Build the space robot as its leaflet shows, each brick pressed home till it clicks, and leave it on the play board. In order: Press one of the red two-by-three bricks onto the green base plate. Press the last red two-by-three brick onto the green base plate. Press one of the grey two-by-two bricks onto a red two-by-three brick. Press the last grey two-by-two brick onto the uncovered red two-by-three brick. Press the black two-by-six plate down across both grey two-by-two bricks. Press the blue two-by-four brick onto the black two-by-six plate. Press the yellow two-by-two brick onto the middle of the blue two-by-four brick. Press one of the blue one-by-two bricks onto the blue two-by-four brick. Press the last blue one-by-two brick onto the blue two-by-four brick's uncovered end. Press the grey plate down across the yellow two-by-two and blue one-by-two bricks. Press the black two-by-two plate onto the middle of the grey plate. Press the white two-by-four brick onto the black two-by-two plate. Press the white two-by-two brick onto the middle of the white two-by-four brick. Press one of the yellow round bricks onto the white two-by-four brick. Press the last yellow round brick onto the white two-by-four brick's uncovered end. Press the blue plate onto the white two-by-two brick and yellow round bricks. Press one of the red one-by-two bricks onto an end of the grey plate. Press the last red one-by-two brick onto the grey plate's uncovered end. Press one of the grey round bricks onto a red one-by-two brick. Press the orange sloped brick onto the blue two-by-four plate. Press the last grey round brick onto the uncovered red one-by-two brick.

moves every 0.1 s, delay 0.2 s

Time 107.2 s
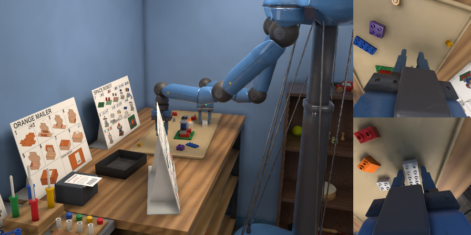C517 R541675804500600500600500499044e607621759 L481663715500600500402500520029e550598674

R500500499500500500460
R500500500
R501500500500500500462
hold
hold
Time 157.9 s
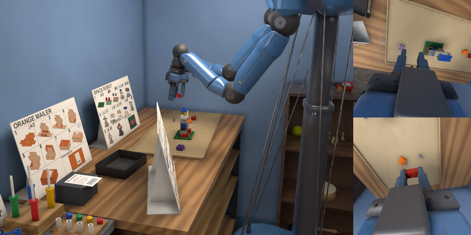C517 R506638806500600500405499531030e577598769 L493615712482598511520492598030e562598668

R512513438499494500500
R512513443499495500500
R510512452499496500500
R506513469499497500500
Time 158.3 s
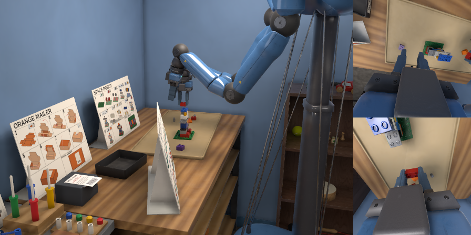C517 R511644779500600501403500522030e587606757 L493615712482598511520492598030e562598668

R503514486
R501510496
hold
hold
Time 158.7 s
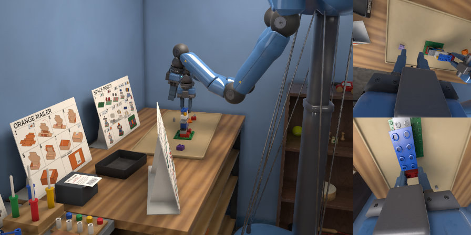C517 R513649768500600500402500519030e590607754 L493615712482598511520492598030e562598668

hold
R500499500
hold
hold
hold
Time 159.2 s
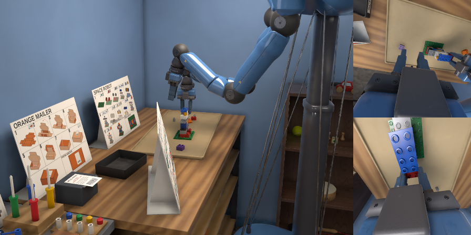C517 R513650767500600500402500519030e590607754 L493615712482598511520492598030e562598668

R499499500
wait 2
R501500500
R502501499
R501502499
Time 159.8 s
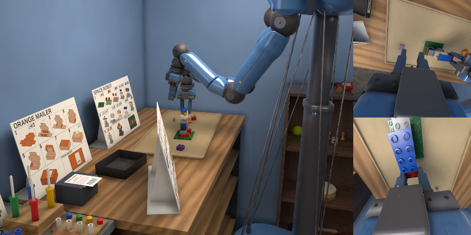C517 R513650767500600500402500519030e590607754 L493615712482598511520492598030e562598668

R500502500
hold
R501502500
R501504500
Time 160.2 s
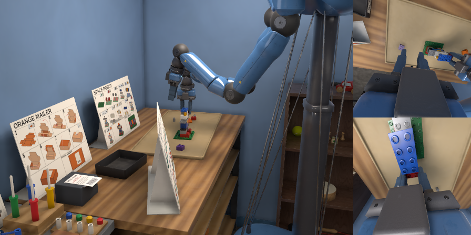C517 R513650767500600500402500519030e590607754 L493615712482598511520492598030e562598668

R501506500
hold
hold
R500503500
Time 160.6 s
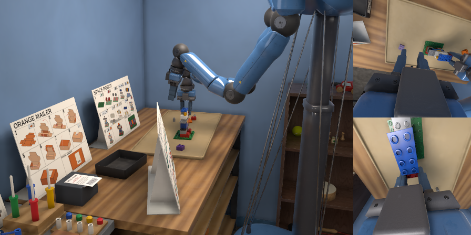C517 R513651767499600500402499519030e591607754 L493615712482598511520492598030e562598668

hold
hold
R501502500
R501500500500500500513
hold
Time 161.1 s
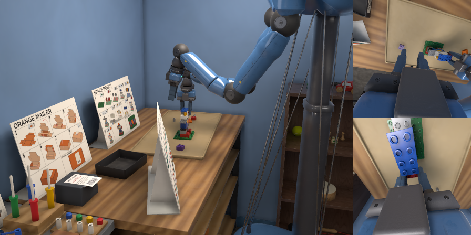C517 R513652767500600500402500519030e591607754 L493615712482598511520492598030e562598668

R500500500
hold
R500498500
R500491500
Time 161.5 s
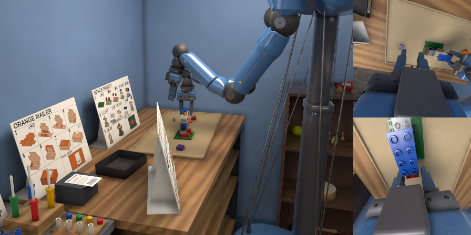C517 R513652767500600500402500519043e591607754 L493616712482598511520492598030e562598668

R500484501
R502484507500499500500
R504489515500497499500
R506501530500495500500
